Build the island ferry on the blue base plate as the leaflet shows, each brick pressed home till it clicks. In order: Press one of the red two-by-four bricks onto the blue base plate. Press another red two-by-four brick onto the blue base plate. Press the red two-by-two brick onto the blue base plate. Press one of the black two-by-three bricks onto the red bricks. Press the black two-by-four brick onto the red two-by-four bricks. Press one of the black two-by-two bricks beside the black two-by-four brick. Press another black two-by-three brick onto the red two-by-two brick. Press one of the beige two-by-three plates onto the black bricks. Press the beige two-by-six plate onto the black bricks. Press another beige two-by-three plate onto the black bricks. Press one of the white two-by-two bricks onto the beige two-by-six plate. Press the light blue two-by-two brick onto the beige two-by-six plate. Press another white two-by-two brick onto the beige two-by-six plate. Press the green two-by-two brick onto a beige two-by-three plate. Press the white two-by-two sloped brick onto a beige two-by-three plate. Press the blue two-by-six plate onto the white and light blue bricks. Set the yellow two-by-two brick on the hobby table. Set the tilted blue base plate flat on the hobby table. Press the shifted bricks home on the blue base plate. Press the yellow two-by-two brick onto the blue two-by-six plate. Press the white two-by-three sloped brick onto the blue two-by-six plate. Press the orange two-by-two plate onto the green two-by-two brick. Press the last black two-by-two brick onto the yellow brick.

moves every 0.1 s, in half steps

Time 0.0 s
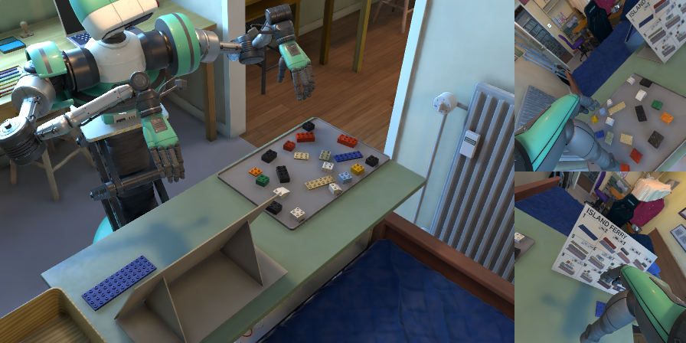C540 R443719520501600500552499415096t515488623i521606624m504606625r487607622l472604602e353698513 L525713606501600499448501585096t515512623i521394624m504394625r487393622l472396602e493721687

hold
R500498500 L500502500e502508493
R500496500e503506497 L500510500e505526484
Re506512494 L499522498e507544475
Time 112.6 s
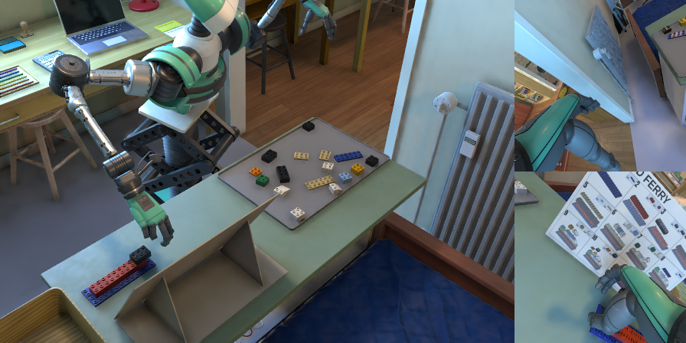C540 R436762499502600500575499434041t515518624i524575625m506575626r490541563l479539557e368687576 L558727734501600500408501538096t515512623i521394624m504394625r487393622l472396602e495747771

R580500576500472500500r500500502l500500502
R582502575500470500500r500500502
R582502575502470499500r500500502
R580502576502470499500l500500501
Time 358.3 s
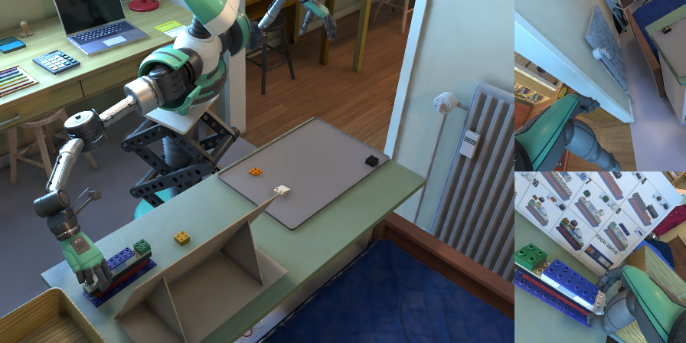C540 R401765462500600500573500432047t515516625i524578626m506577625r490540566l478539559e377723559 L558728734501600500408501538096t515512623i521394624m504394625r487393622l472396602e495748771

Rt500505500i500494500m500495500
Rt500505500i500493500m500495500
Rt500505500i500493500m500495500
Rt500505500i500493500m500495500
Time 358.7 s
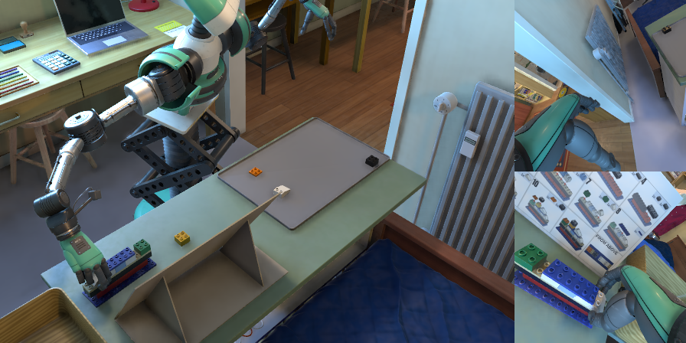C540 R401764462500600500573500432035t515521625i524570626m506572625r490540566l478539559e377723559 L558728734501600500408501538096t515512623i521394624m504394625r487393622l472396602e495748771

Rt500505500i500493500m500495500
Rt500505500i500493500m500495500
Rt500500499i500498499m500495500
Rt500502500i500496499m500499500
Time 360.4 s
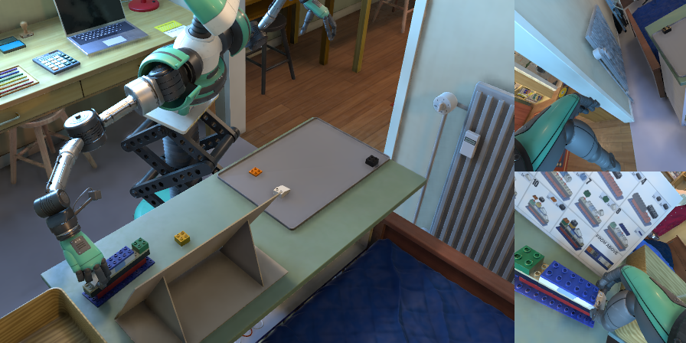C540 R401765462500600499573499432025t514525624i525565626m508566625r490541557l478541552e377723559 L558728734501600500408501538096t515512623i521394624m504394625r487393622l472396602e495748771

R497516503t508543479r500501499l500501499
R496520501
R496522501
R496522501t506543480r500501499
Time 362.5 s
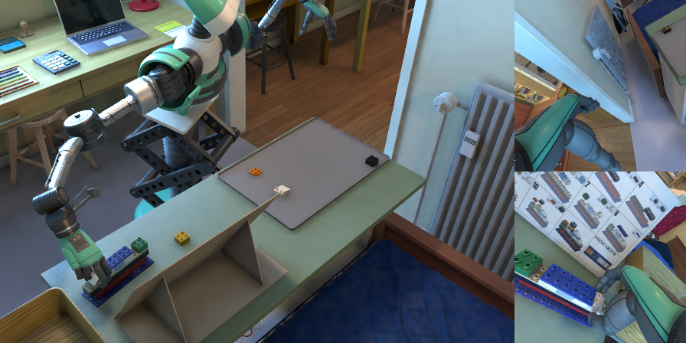C540 R400762462500600499573500432043t514517624i524574625m508575625r490540559l478539553e377722559 L558728734501600500408501538096t515512623i521394624m504394625r487393622l472396602e495748771

R519446507r500500503l500501504
R538442514r500500502l501499504
R568462525501502502500r500500502l501499504
R592488535502504499500r500500502
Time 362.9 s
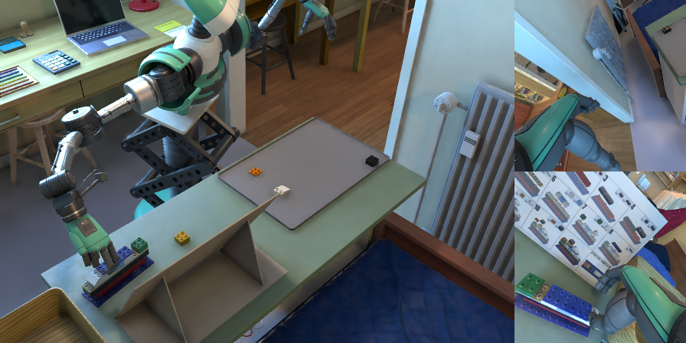C540 R409751465499600499573500432041t514519624i524575625m506575625r490540563l479539558e375719560 L558728734501600500408501538096t515512623i521394624m504394625r487393622l472396602e495748771

R601508542r500500502
R598518547500502500500r500500502
R590526560500502500500r500500502e485510519
R579528572499504498500
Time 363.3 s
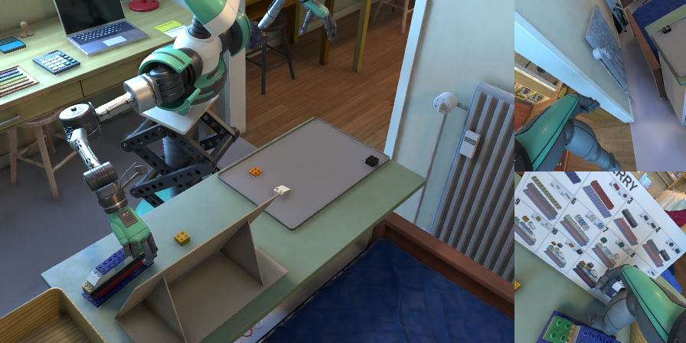C540 R430755475499600500571501430041t514519624i524575625m506575625r490540565l479539559e372720563 L558728734501600500408501538096t515512623i521394624m504394625r487393622l472396602e495748771

R567528582
R557530589502502499500
R546530588502502499500e477502534
R538528583e479506534
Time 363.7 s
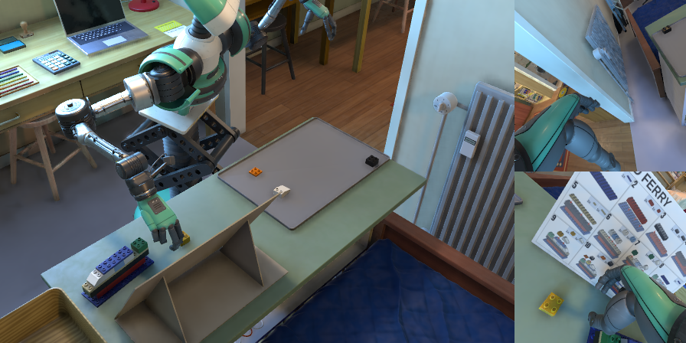C540 R442761494499600499570500428041t514519624i524575625m506575625r490540566l479539559e367720571 L558728734501600500407501538096t515512623i521394624m504394625r487393622l472396602e495748771

R530522570e483504528
R521518556e489502520
R516512539
R512508526
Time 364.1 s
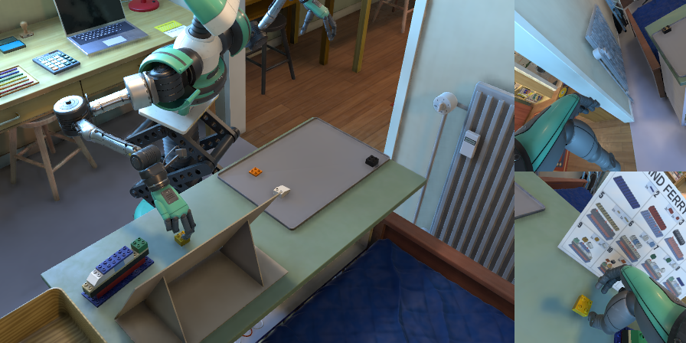C540 R448765506500600500570500428041t514519624i524575625m506575625r490540566l479539559e364720576 L558728734501600500408501538096t515512623i521394624m504394625r487393622l472396602e495748771

R504504513
hold
hold
hold
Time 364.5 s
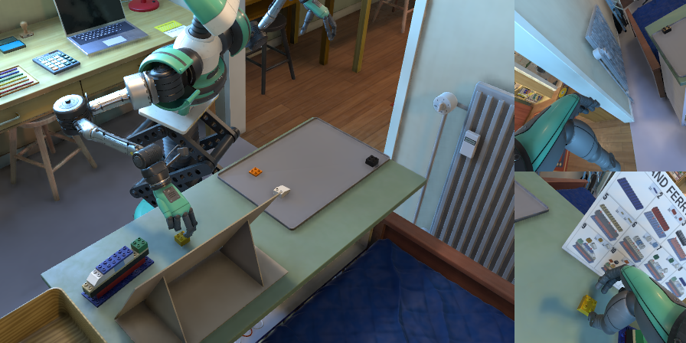C540 R448766508500600500570500428041t514519624i524575625m506575625r490540566l479539559e364720576 L558728734501600500408501538096t515512623i521394624m504394625r487393622l472396602e495748771

R500512500500502500500
R500526500
R500536500 L500500500
R499536498
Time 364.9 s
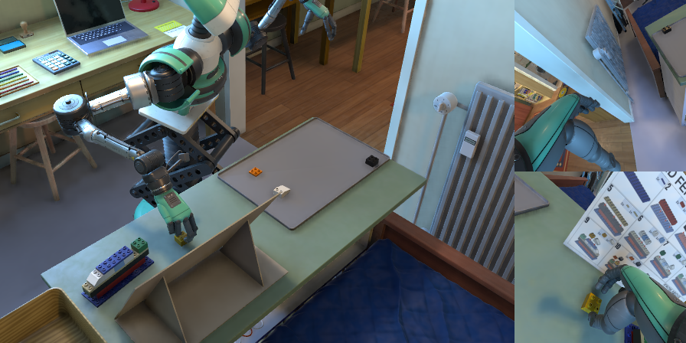C540 R448771508500600500569500428041t514519624i524575625m506575625r490540566l479539559e364720576 L558728734501600500408501538096t515512623i521394624m504394625r487393622l472396602e495748771

R499528498
R498518501t501502500i500498500m500498500e501510502
R498508501t501504500i500496500m500496500e501508502
R500502500
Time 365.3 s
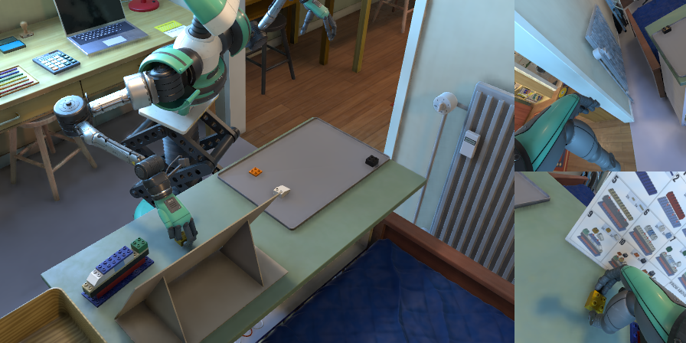C540 R448775508500600500569500428036t515521624i524573625m506572625r490540566l479539559e364721576 L558728734501600500408501538096t515512623i521394624m504394625r487393622l472396602e495748771

R500500500t500503500i500496500m500496500
R500500500t500503500i500496500m500496500
Ri500496500m500496500
Rt500503500i500496500m500496500
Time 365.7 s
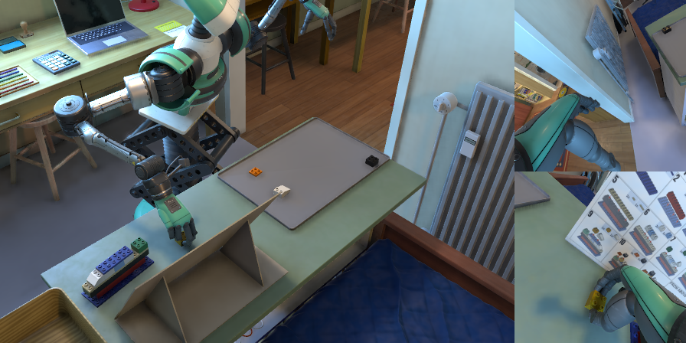C540 R448775508500600500569500428030t515523624i524568625m506568625r490540566l479539559e364721576 L558728734501600500408501538096t515512623i521394624m504394625r487393622l472396602e495748771

Rt500498500i500496500m500501500
Rt500504500i500499500m500498500
R500498500t501517496i499494498m500493497r500501498l500501498
R500484500t503530490i498488496m499486494r500500497l501500497
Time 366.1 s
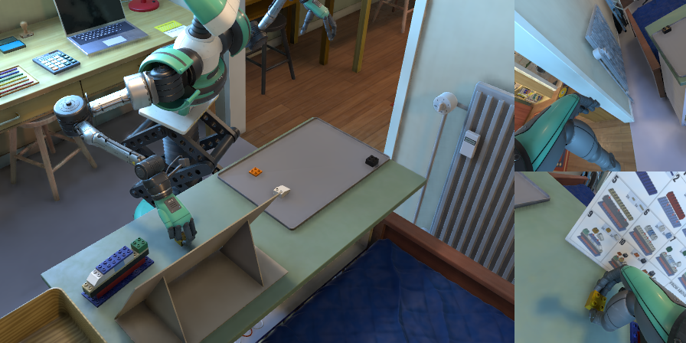C540 R448775508500600500569500428027t515525624i524567625m506567625r490541565l479539558e364721576 L558728734501600500408501538096t515512623i521394624m504394625r487393622l472396602e495748771

R499468498t503532488i498485495m499485493
R492450494t503532488i498484495m499484494r500500497l501500498
R483436486502496499500t503531489r500500497l500500498e497498503
R465434469502494499500l500500498e500504500
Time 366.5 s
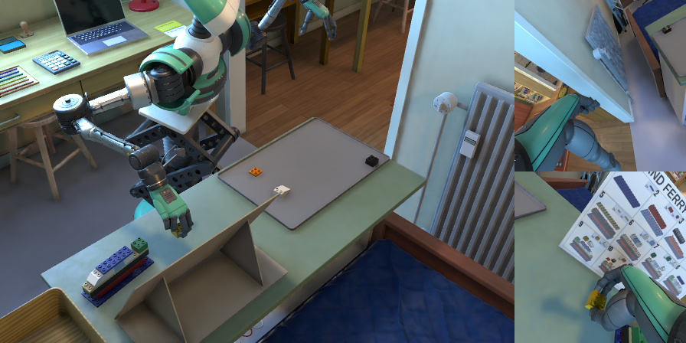C540 R446763505500600500570500429026t515526624i524567625m506566625r491540561l479539555e364720576 L558728734501600500408501538096t515512623i521394624m504394625r487393622l472396602e495748771

R448440453500492500500r500500497l500500498e501500498
R437450444500490500500e503502495
R431456439500490500500t503531488r499500497l500501498e505502490
R431462438500490500500e511498480
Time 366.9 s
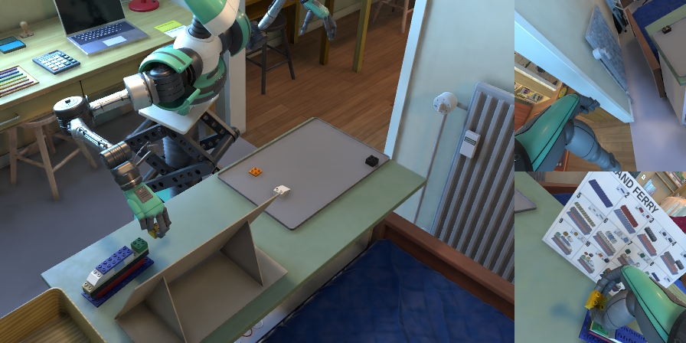C540 R432753493500600500575500434026t515526624i524567625m506566625r490540558l479540553e365721575 L558728734501600500408501538096t515512623i521394624m504394625r487393622l472396602e495748771

R431468439501490502500e513496475
R435476445501492502500i498484495r500501499l500501499e515498474
R443484451500494500500
R457500463
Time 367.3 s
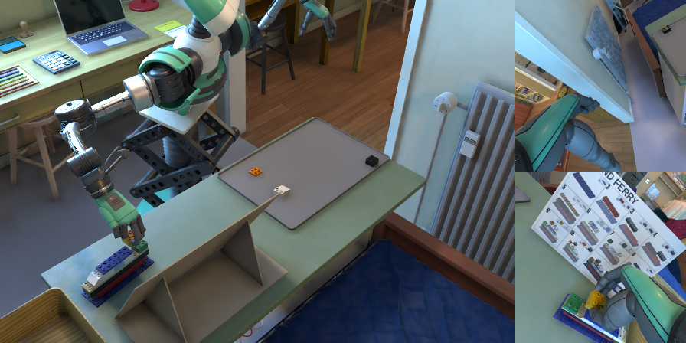C540 R419748482500600501579500438025t515526624i524567625m506566625r490541557l478541552e368720570 L558728734501600500408501538096t515512623i521394624m504394625r487393622l472396602e495748771

R472512475r500501499l500501499
R484520488
R494520495
R500512500t502531488r500502499
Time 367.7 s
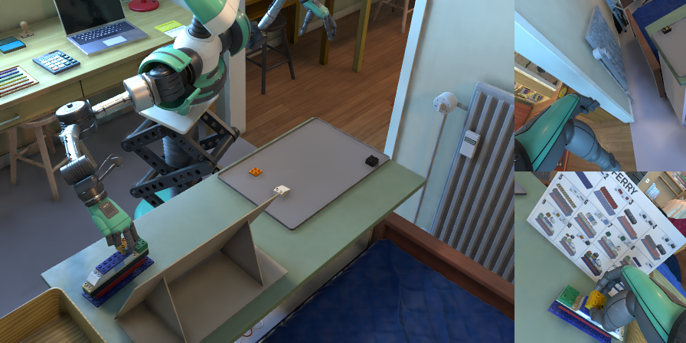C540 R416752480500600501579500438025t515526624i524567625m506566625r490542556l478542551e368721569 L558728734501600500408501538096t515512623i521394624m504394625r487393622l472396602e495748771

hold
hold
hold
R496508501
